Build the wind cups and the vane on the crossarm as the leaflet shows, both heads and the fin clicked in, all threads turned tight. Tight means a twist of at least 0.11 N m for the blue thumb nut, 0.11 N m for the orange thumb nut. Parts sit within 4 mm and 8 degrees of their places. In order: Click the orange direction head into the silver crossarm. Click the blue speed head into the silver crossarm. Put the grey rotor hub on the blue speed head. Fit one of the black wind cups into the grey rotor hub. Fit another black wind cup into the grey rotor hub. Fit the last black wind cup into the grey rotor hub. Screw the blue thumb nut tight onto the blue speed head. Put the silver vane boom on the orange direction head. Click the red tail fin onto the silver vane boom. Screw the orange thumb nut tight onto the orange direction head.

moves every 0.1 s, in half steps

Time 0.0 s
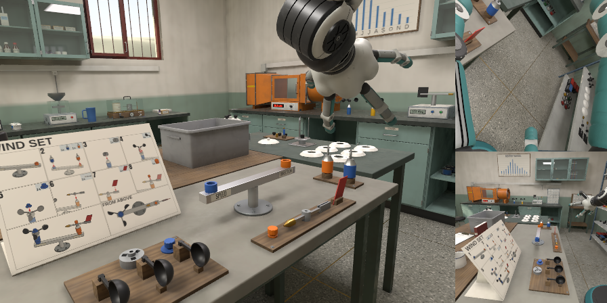C513 R567505397555533576578510439158t500410647i585472647m553573647r447573647l415472647e592406322

R504498499
B503499500
B510495500
B520490500
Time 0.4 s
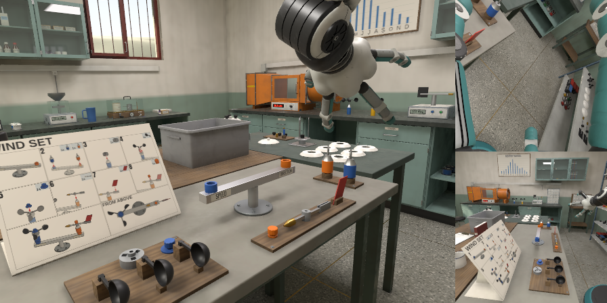C513 R567504399555533576578511439158t500410647i585472647m553573647r447573647l415472647e591406324

B530485500
R500502508 B538481500
B543478500
B546476500
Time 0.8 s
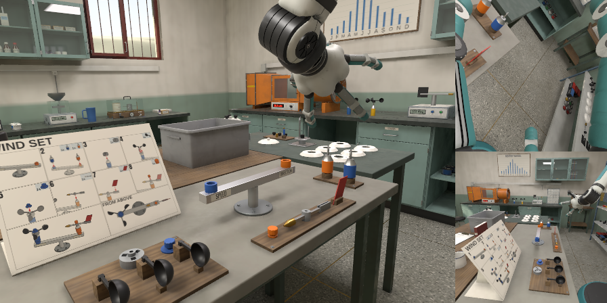C513 R563505419555533576578510439158t500410647i585472647m553573647r447573647l415472647e588406341

B548476500
B548477501
B545478501
B539480500
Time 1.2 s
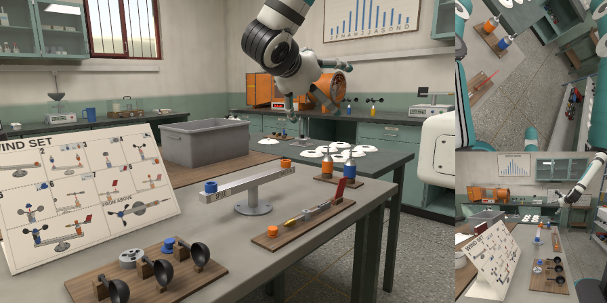C513 R558505442555533576578510439158t500410647i585472647m553573647r447573647l415472647e583406364

B532483500
B524488500
B515493500
hold
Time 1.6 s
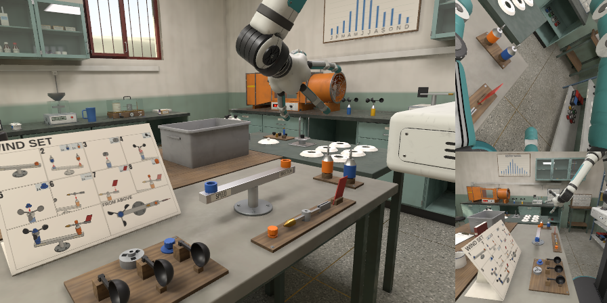C513 R556505452555533576578510439158t500410647i585472647m553573647r447573647l415472647e581405376

hold
hold
hold
hold
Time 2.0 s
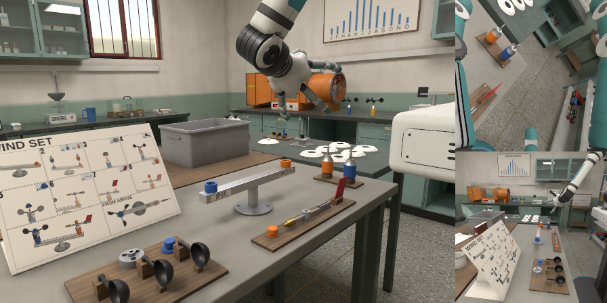C513 R556505451555533576578510439158t500410647i585472647m553573647r447573647l415472647e581406376

hold
hold
hold
R509500508500502506500t500502500i498501500m499498500r501498500l502501500
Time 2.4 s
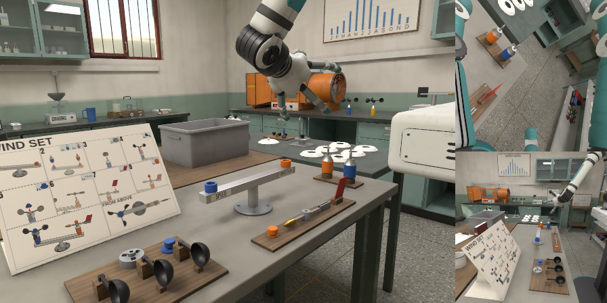C513 R556505451555534576578511439158t500410647i585472647m553573647r447573647l415472647e581406376

R517504522498504515500t500505500i495502500m497496500r503496500l505502500
R529510541497508526500t500509500i492503500m495493500r505493500l508503500
R539514559496512537500t500510500i491503500m494492500r506492500l509503500
R547518572497518545500t500509500i490503500m494492500r506492500l510503500
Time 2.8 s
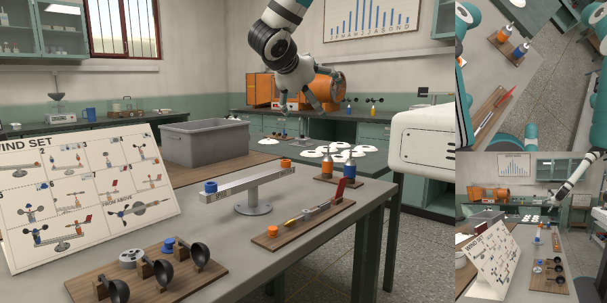C513 R562508462552547571569526432143t500421647i576476647m547564647r453564647l424476647e586404379

R551520579496522549500t500507500i490503500m494492500r506492500l510503500
R552520582494524550500t500506500i490503500m494491500r506491500l510503500
R550518583492526548500t500506500i490503500m494491500r506491500l510503500
R552520582491528547500t500506500i490503500m494491500r506491500l510503500
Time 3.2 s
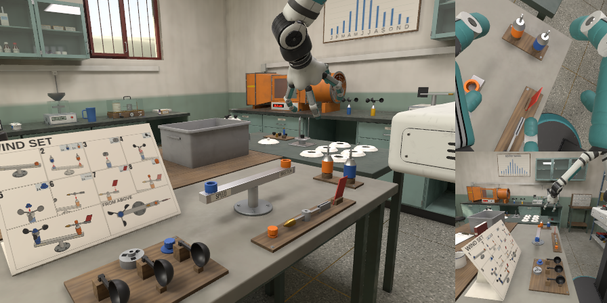C513 R573514480543569558540543419120t500429647i564479647m539554647r461554647l436479647e594403384

R552520582491530545500t500507500i490503500m493491500r507491500l510503500
R552520582490532543500t500508500i489503500m493491500r507491500l511503500
R552522582489534541500t500508500i489504500m493491500r507491500l511504500
R554522582487536540500t500508500i489504500m493491500r507491500l511504500
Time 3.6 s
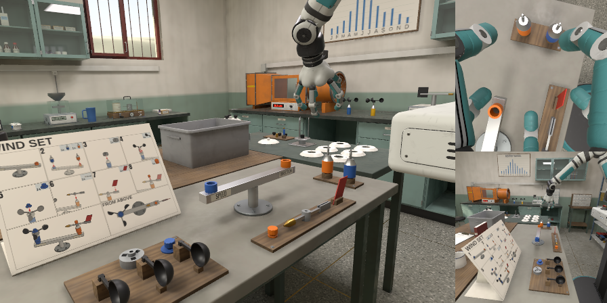C513 R584520498531585541504543410096t500439647i551483647m531543647r468543647l449483647e598406395

R552522582486536538500t500508500i489504500m493491500r507491500l511504500
R552524580486538536500t500509500i495502500m497496500r503496500l505502500
R551528579483540532500t500509500i495502500m497495500r503495500l505502500
R549534577482540531500t500510500
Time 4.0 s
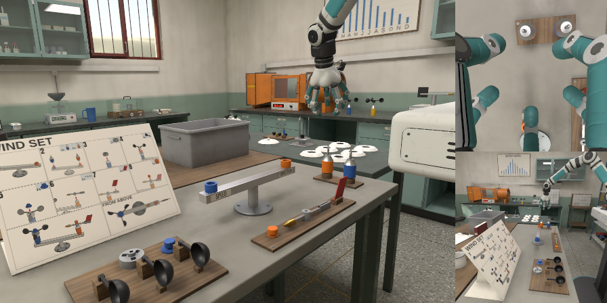C513 R594526516517596522467527410078t500449647i543486647m527537647r473536647l457486647e603415412

R548540575482538529500t500504499i493502498m496494498r504494498l507502498
R545546572480536525500t500518495i474508491m484478491r516478491l526508491
R541554567481534520500t500503500i499500500m500501500r500501500l501500500
R533564555486528515500t500505500i497501500m498498500r502498500l503501500
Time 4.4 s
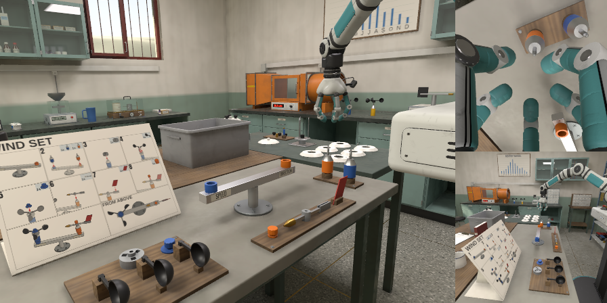C513 R603538532503600504440505420054t500460645i531490644m519526644r481526644l469490644e609435432

R527566540490522509500t500495502i513496504m508511504r492511504l487496504
R515550521495512506500
R504532505499504502500
R499514498
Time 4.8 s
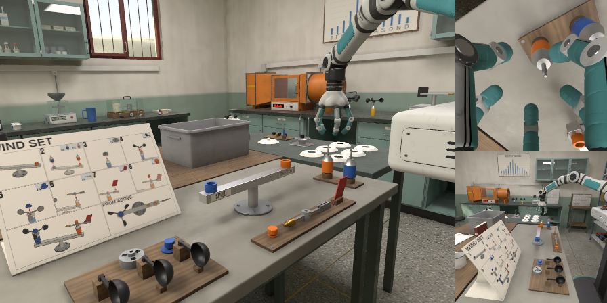C513 R606549536500600499434499425069t500457646i540487647m525534647r475534647l460487647e611449441

hold
hold
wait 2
R499496496
R499494496
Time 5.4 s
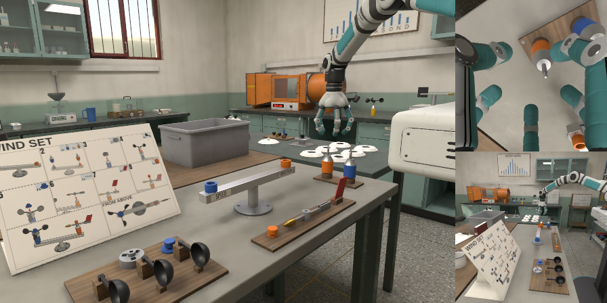C513 R606549536500600500434500425069t500457646i541487647m525534647r475534647l459487647e611449441

hold
R501496496
hold
hold
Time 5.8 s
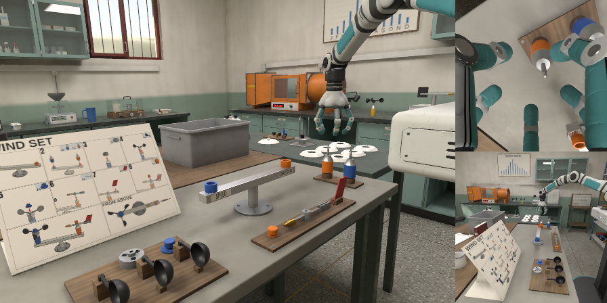C513 R606548536500600500434500425069t500457646i541487647m525534647r475534647l459487647e611449440

R496510493t500503500i496501500m498497500r502497500l504501500
R490526486t500504499i494502498m496495498r504495498l506502498
R482548476t500518494i475508490m484478490r516478490l525508490
R479564471t500501500i498500500m499498500r501498500l502500500
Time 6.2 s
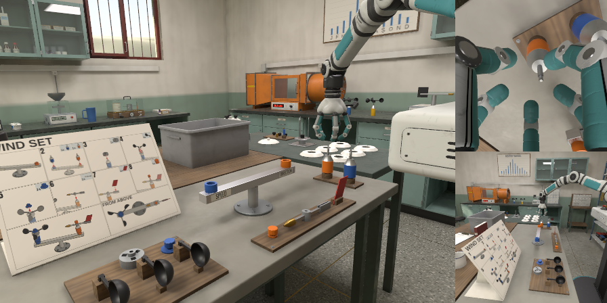C513 R603557532500600500434500425043t500468644i527491642m516523643r484523643l473491642e610449440

R482576474t500506499i492502498m495493498r505493498l508502498
R488580481t500493503i511497504m507509504r493509504l489497504
R494578487
R498568494
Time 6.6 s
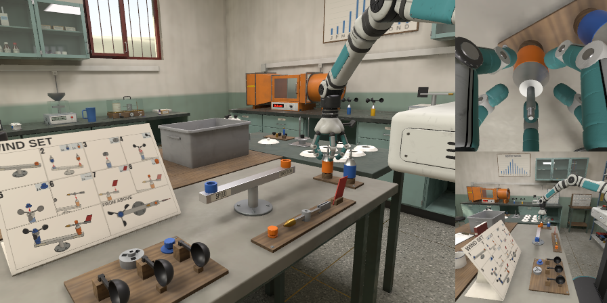C513 R601574529500600500434500425056t500463646i534489646m521529646r479528646l466489646e608455443

R499548498i503499501l497499501
R499530498t500501501i500500501m500500501r501500501l500500501
R499512498t500505501i496501501m497496501r503496501l504501501
Rt500508500i492502500m495493500r505493500l508502500
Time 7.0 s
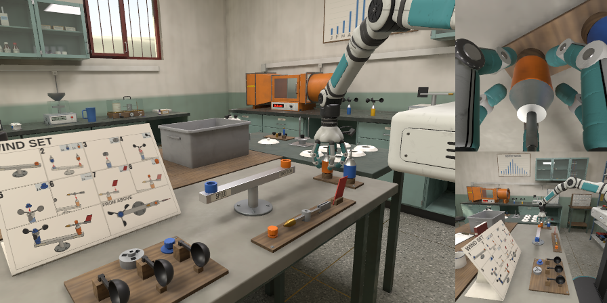C513 R600580529500600500434500425054t500465647i534489647m521528647r480528647l466489647e608460445

Rt500510500i490503500m493491500r506491500l510503500
Rt500506500i489503500m496495500r503495500l511503500
Rt500506500i495502500m497496500r503496500l505502500
Rm499499499r501499499l501500499
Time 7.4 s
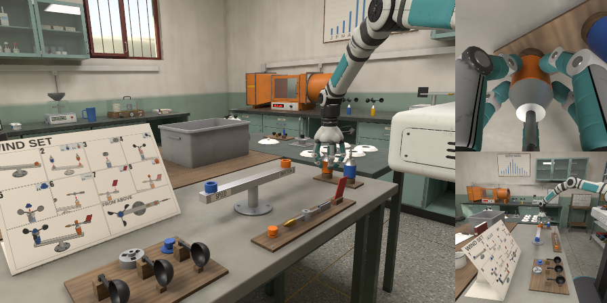C513 R600580529500600500434500425039t500473647i526492648m516523647r483522647l474492648e608460444

Rt500516492i478507488m486481488r514481488l522507488
Rt500529481i462512471m476467471r524467471l539512471
Rt500533477i457513464m473463465r527464465l543514465
R501494498t500530479i459513467m474465467r526465467l540513467
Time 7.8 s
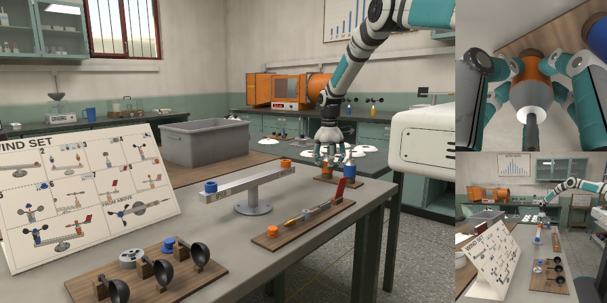C513 R600580529500600500434500425035t500476646i524493646m515521646r484521646l476493646e608460445

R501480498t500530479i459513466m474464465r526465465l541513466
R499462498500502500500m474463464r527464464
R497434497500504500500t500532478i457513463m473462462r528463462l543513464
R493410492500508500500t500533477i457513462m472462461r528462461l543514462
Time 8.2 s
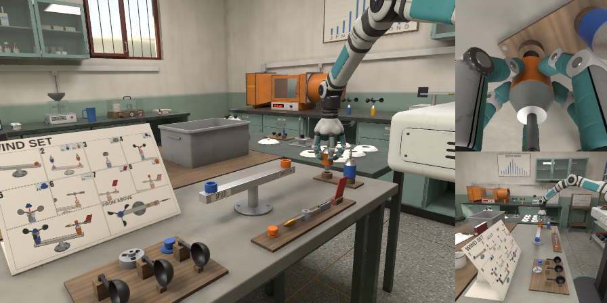C513 R600570529500600500432500426035t500476645i524493646m515521646r484521646l476493646e608455443

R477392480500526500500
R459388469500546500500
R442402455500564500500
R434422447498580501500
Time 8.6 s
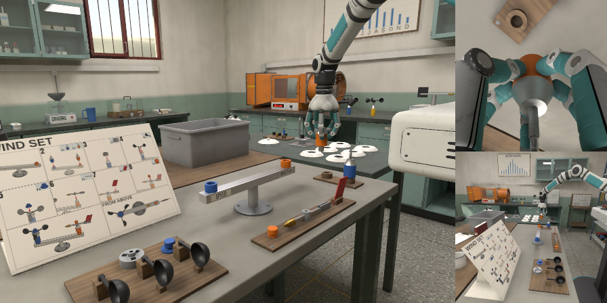C513 R590548521500600501409500458035t500479644i521491645m520519646r479517646l479491645e605438434

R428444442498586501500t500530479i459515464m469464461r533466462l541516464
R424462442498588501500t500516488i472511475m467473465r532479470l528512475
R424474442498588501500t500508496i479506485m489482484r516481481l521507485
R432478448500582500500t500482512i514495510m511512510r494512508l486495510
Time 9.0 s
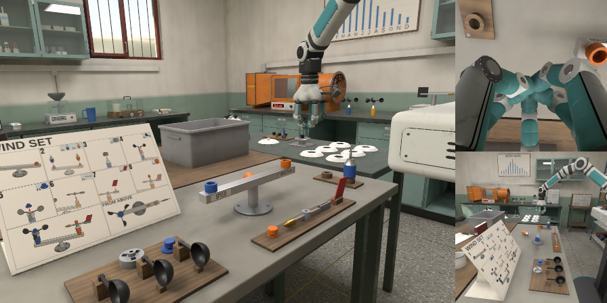C513 R576541510500600500401500516000t500494635i508498637m503507638r492507639l492497637e599427425

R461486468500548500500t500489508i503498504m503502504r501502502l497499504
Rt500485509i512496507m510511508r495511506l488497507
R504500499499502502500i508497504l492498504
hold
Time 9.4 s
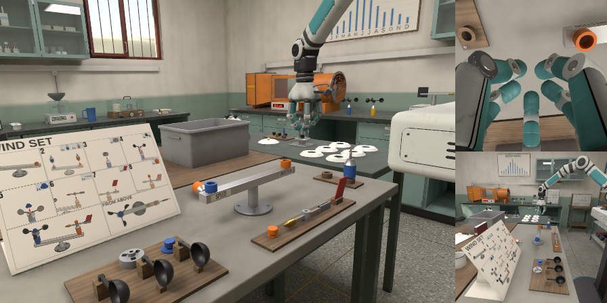C513 R571540506500600500407500537026t500478647i520494646m512517646r488517645l480494646e597425422

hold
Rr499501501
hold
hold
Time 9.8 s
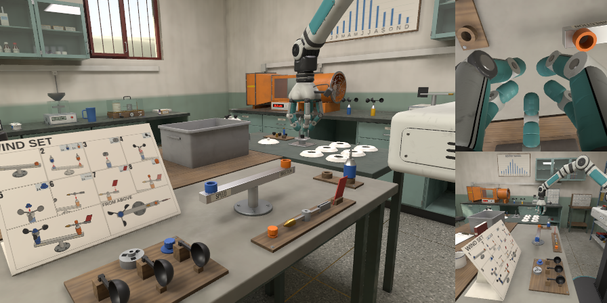C513 R571540506500600500407500536030t500477647i522493646m513518647r487519647l478493647e597425422

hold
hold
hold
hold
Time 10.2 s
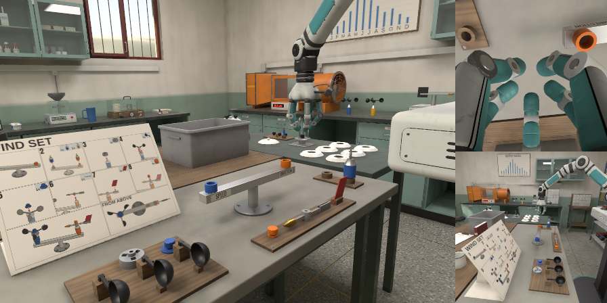C513 R571540506500600500407500536030t500477647i522493646m513518647r487519647l478493647e597425422

hold
hold
Rt500497501i504499502m502502501r498502501l496499501
Rt500483505i520493506m510514505r490513505l481494506
Rt500459506i556482502m524533506r476533506l446482503
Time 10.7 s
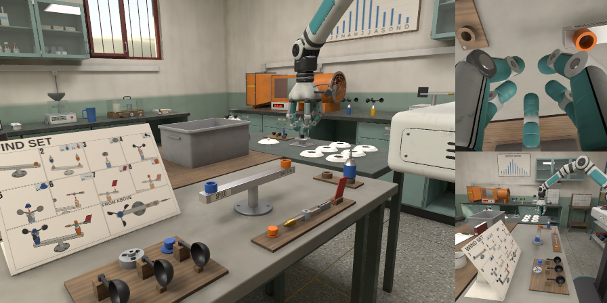C513 R571540506500600500407500536039t500472649i527491649m516522648r484522648l473492649e597425422

Rt500444500i574476490m533546500r467546500l428476492
Rt500453495i568478479m530542495r470541495l434478481
Rt500471493
Ri518494487l482494488
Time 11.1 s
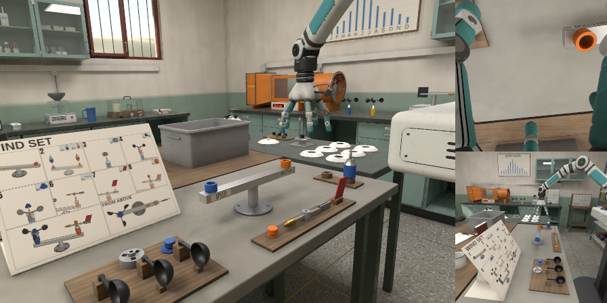C513 R571540506500600500407500536154t500414648i605466637m550569649r450569649l399467639e597425422

Ri508497493m503504498l489497491
Rl493498494
Ri504499496
R495500497500498500500t500509500i502500498m498498500r501498500
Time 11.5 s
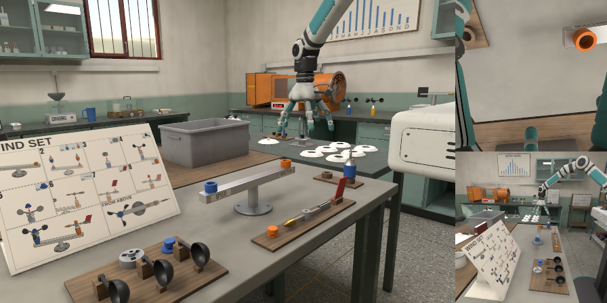C513 R571540506500600500407500536158t500410646i612463630m553573647r448572647l388464630e597425422

R486502496501492502500t500512500i501500499m496495500r503495500
R469506495499482504500t500512500m494492500r505493500
R448512493498470507500t500508500m494492500r506492500l499500499
R424518492497456511500t500506500m494491499r506492499
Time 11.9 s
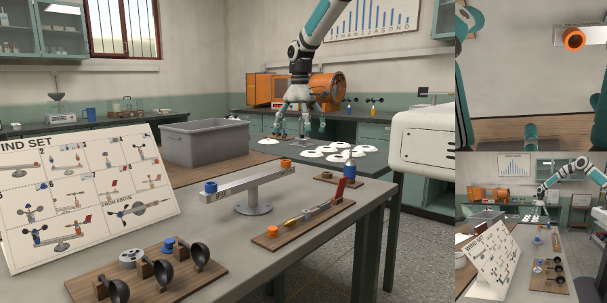C513 R563541506497600499403497523142t500424647i611464631m547565647r453565647l388464630e594427423

R405524489498446515500t500505500m494492499r506492499
R392526487499438519500t500504500m494492500r506492500
R387528486502436520500t500505500m494492500r506492500
R388528488504436522500t500506500m494491500r507491500
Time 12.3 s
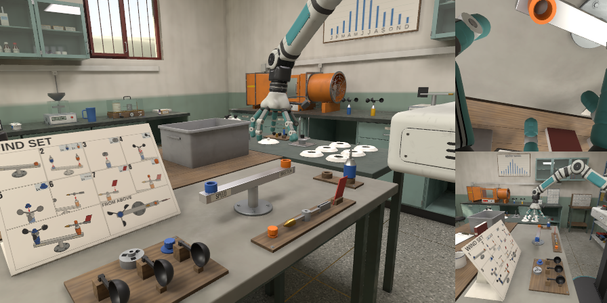C513 R543547503487599494402486484124t500429647i611464631m540556647r459556647l387464629e586435426

R386528489507436523500t500507500m493490500r507491500
R387528486507436523500t500508500m493490500r507491500
R389526486509436524500t500508500m493490500r507491500
R397524490511442524500t500508500m493491500r507490500
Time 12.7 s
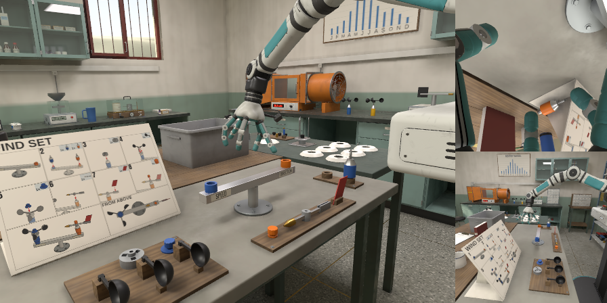C513 R514554500474596489429473435096t500439647i611464631m531543647r468544647l387464629e576446429

R414522491510454520500t500507500m493491500r507490500
R435516493509466516500t500508500m494491500r507490500
R459508496506478513500t500509500m497496500r503496500
R480502496504488507500t500510500m497496500r503496500
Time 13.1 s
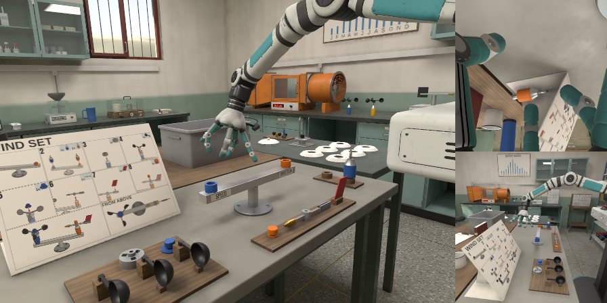C513 R498558499466593486454471416073t500449647i611464631m524534647r476534647l387464629e570456430

R495500497t500511500
R502498499501498502500t500504499m497496499r503496499l501500501
Rt500516495i499500500m491487495r510487495l504501504
Rt500502500i502499498m501500500r499500500l500499500
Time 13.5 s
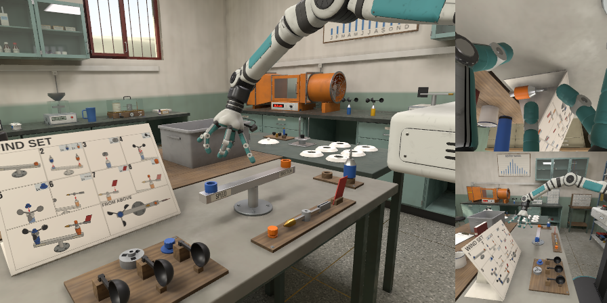C513 R497558498465593486457471415057t500460645i610464632m521528645r480529646l388464630e570456430

Rt500507499i502499498m498497499r502497499l501500501 B502500500
Rt500496502i503499497m504506502r495506502l499500498 B508500500
Ri503499497l499500499 B517501500
Ri503499497 B527502500
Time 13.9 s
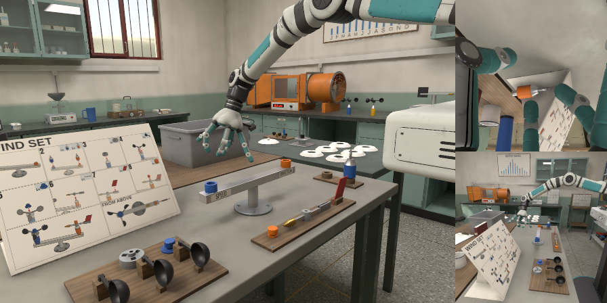C513 R495558501465593486457471415057t500463646i610464632m521529646r478529646l388464630e568457433

B534502500
B539502500
B541503500
B542503500
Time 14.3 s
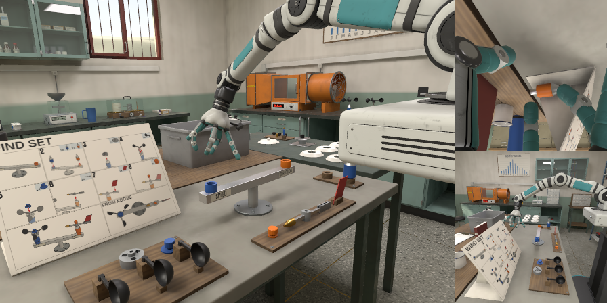C513 R485558512465593486457471415061t500462646i611464631m522531646r477531646l387463629e557457445

B540502500
B536502500
B529502500
B521502499
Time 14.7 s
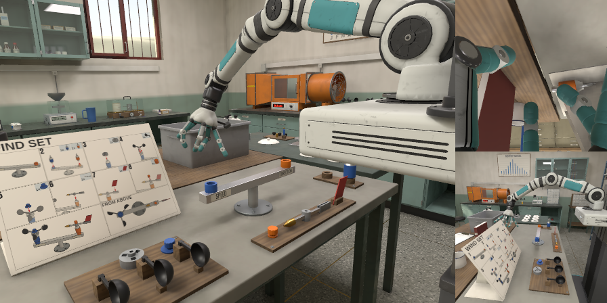C513 R473558526465593486457471415061t500462646i611464631m522531646r477531646l387463629e546456457

B512501500
hold
hold
hold
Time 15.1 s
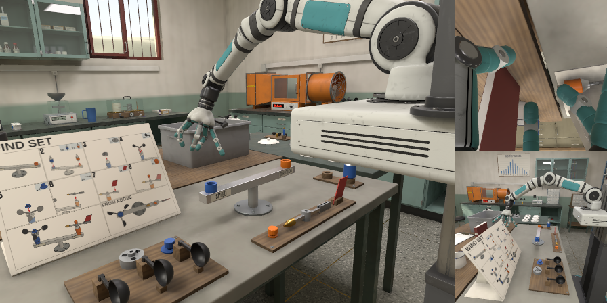C513 R471558527465593486457471415061t500462646i611464631m522531646r477531646l387463629e544456459

hold
hold
hold
hold
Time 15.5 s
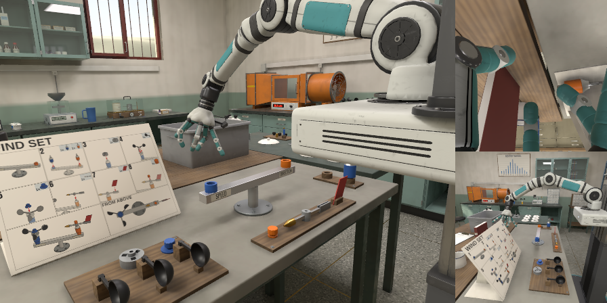C513 R471558528465593486457471415061t500462646i611464631m522531646r477531646l387463629e544456459

hold
R496500487494502502500t500502500m499499500r501498500
R485504471489506503500t500504500m498497500r503497500
R469512447479510506500r503497500
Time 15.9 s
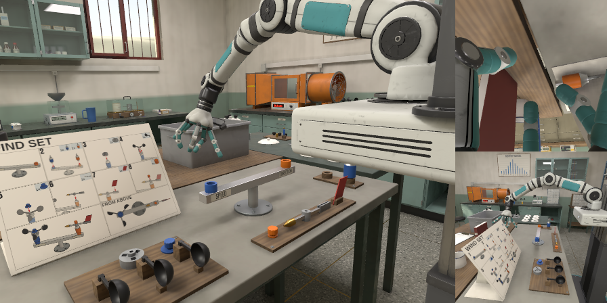C513 R469559523463591481455465418056t500464646i611464631m521529646r479529646l387463629e543457459

R454516424471514509500t500504500m498497500r503497500
R442520405463516509500t500501500m499499500r500499500
R436522394457518511500t500510496i500500499m495493497r505492497l502501502
R438530398459516510500t500500501i502500498m500500501r500499500l501500500
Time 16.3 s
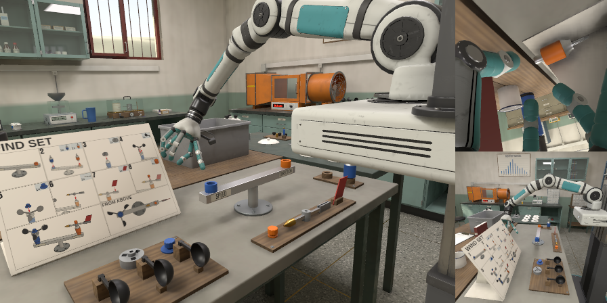C513 R455564502453580462449441438045t500471644i610464632m518525645r482524645l388464630e539460457

R441534407465514509500t500500501m500499500r501499500
R446542424476508505500t500511495i501500499m494491496r507492496l503501502
R456546444488504502500t500500501i503499497m500500501r500501501l498500499
R468540464494502502500t500505498i502499498m497496499r503497499l499500500
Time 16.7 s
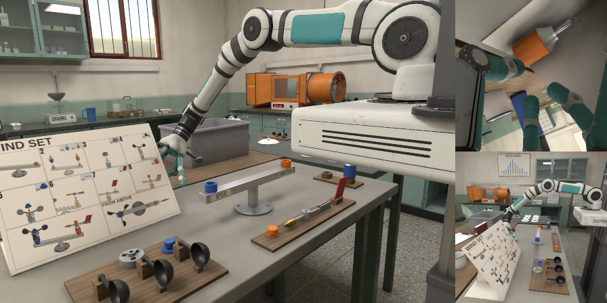C513 R443574486449572453447431451038t500474645i609465633m516522645r484522645l388464630e532468454

R480528477t500493504i504498496m503505503r496505503l498499499
R493512490t500495502
hold
Ri503499497
Ri503499497l499500499
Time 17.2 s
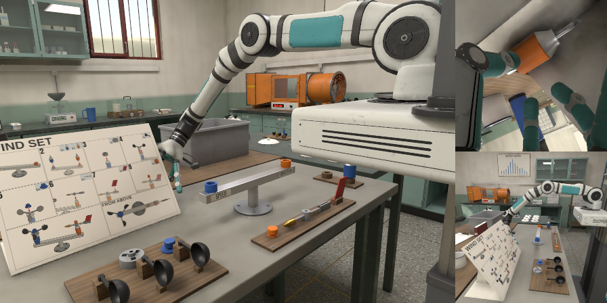C513 R441577484449572453447430451047t500468647i611464631m518526647r482526647l389464631e530472453

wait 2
R504498501
hold
R504498501
R504498501
